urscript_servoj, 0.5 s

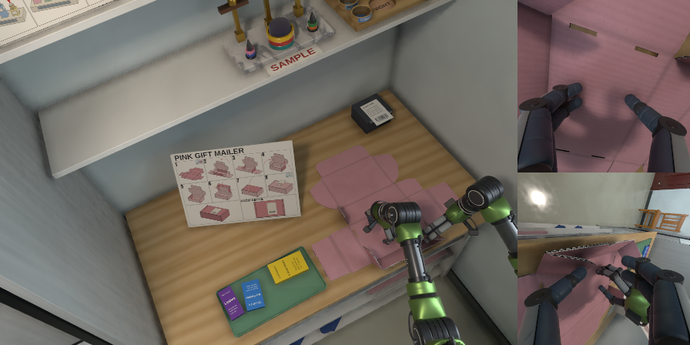R joints -4 16 102 11 -108 -90, 564 -64 87, 3 77 -64, -23 62 75, 49, tips 0 -33 145, 12 33 146, -12 33 147. L joints -21 30 75 -20 -70 -149, 674 37 19, 0 0 -100, 99 17 0, 60, tips 0 39 146, 12 -38 146, -12 -38 146. Torso joints 537. Base. Camera 181 512 1411, 55 -13 -83, -42 -90 -14
servoj([-0.0637, 0.2862, 1.7857, 0.1875, -1.8769, -1.5718]) # right
rq_move(157) # right
set_thumb([0.000, -0.033, 0.145]) # right
set_index([0.012, 0.033, 0.146]) # right
set_middle([-0.012, 0.033, 0.147]) # right
servoj([-0.3581, 0.5189, 1.3088, -0.3541, -1.2231, -2.5935]) # left
rq_move(134) # left
set_thumb([0.000, 0.039, 0.146]) # left
set_index([0.012, -0.038, 0.146]) # left
set_middle([-0.012, -0.038, 0.146]) # left
set_torso([0.537])
set_base([0.000, 0.000, 0.0000])

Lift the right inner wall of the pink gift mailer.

servoj([0.0757, 0.2333, 1.9648, 0.1532, -1.8780, -1.4670]) # right
rq_move(155) # right
set_middle([-0.012, 0.032, 0.146]) # right
servoj([-0.3599, 0.5105, 1.2905, -0.3632, -1.1963, -2.5769]) # left
rq_move(132) # left
set_thumb([0.000, 0.041, 0.146]) # left
set_index([0.012, -0.037, 0.147]) # left
set_middle([-0.012, -0.037, 0.147]) # left
set_base([0.000, 0.000, -0.0002])
